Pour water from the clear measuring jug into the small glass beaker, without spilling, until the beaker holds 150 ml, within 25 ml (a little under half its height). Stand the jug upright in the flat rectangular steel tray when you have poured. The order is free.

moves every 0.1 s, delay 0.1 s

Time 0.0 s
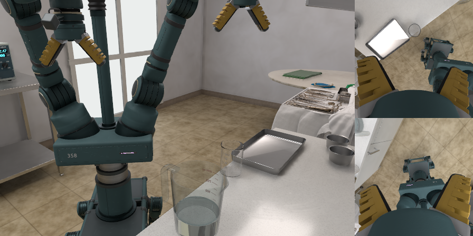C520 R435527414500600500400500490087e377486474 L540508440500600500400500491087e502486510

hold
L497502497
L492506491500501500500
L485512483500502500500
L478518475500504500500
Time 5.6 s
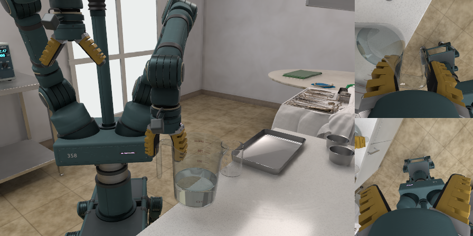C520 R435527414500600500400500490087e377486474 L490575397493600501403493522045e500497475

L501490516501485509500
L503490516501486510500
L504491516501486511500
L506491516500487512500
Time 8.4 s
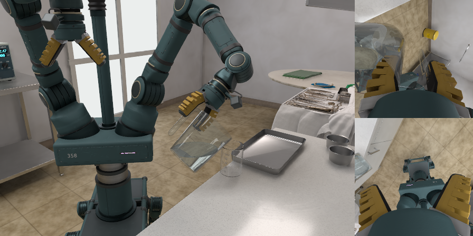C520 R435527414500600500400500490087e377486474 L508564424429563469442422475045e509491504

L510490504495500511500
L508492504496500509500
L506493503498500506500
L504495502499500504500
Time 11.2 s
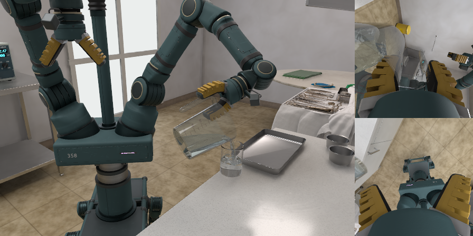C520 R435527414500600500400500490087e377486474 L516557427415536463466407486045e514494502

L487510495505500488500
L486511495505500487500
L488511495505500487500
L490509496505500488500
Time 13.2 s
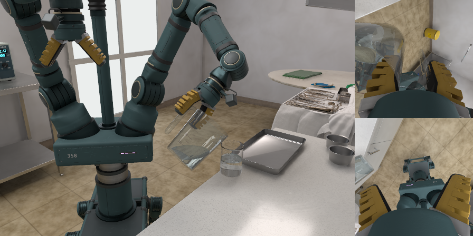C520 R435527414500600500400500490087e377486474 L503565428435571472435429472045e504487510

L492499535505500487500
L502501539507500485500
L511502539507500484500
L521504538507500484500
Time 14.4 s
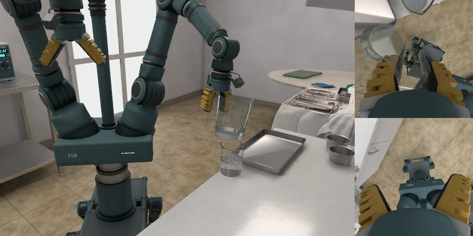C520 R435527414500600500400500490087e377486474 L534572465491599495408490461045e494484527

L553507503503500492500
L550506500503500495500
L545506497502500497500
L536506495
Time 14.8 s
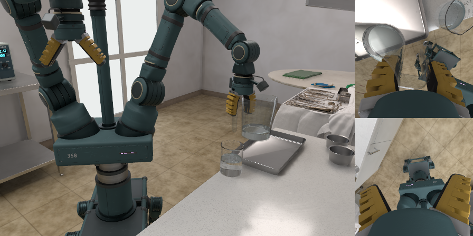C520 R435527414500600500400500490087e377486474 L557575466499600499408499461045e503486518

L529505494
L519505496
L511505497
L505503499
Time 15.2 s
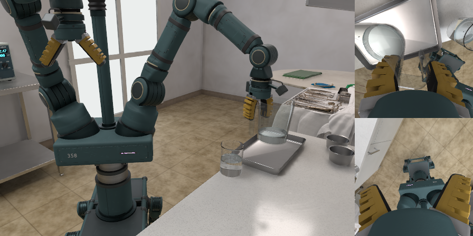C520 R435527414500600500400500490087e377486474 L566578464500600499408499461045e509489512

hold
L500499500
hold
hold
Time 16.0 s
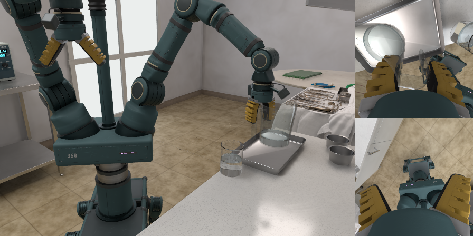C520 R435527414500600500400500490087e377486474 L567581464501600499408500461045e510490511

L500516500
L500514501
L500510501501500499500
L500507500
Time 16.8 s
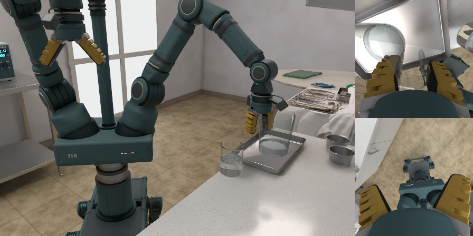C520 R435527414500600500400500490087e377486474 L567589464501600500408501461045e512492508

hold
hold
hold
L500500500500500500525
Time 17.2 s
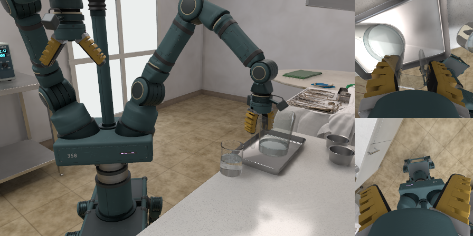C520 R435527414500600500400500490087e377486474 L567589464501600500408501461045e512492508

hold
hold
hold
hold
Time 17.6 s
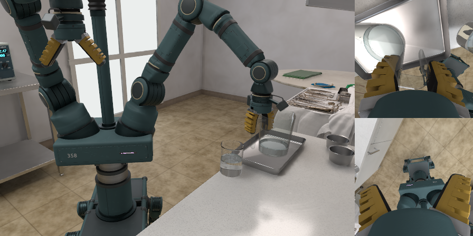C520 R435527414500600500400500490087e377486474 L567589464501600500408501461059e513492508

hold
L500498500500500500517
L500493500
L499486500
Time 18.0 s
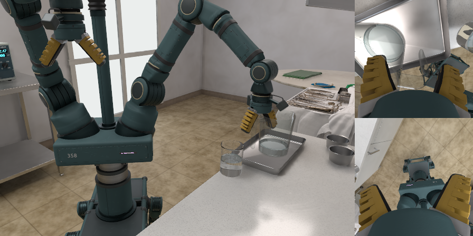C520 R435527414500600500400500490087e377486474 L567588464501600500408501461087e512492508

L499478500
L499469501
L498460501
L497456502
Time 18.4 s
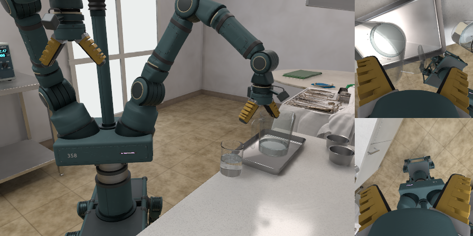C520 R435527414500600500400500490087e377486474 L566577464501600500408501461087e507489513

L495454503
L493458503
L492466504
L492474504
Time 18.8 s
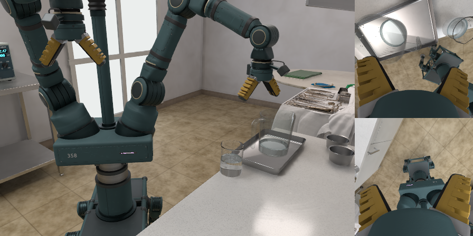C520 R435527414500600500400500490087e377486474 L564558466501600500408501461087e501486519

L493482504
L494490503
hold
hold
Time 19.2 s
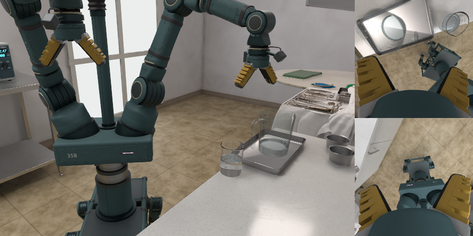C520 R435527414500600500400500490087e377486474 L561552467501600500408501461087e499485522

hold
hold
L500500500500499500500
hold
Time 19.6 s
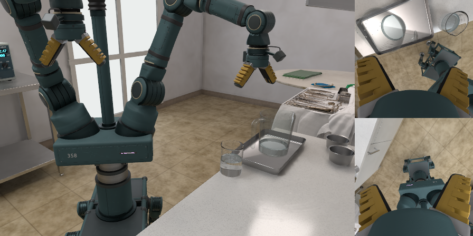C520 R435527414500600500400500490087e377486474 L561552467501600500408501461087e499485522

hold
hold
hold
hold
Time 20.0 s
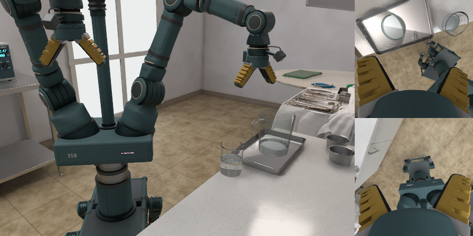C520 R435527414500600500400500490087e377486474 L561552467501600500408501460087e499485522

hold
hold
hold
hold
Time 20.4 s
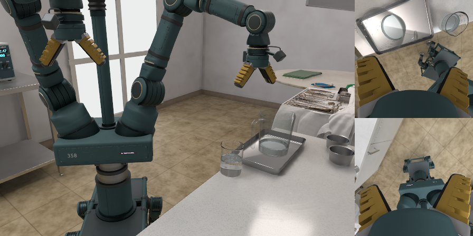C520 R435527414500600500400500490087e377486474 L561552467501600500408501460087e499485522

hold
hold
hold
hold
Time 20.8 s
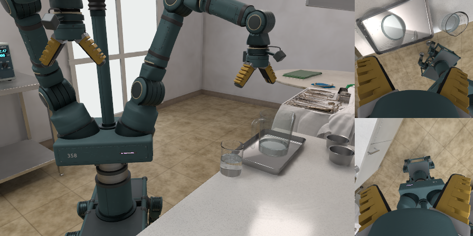C520 R435527414500600500400500490087e377486474 L561552467501600500408501460087e499485522

done
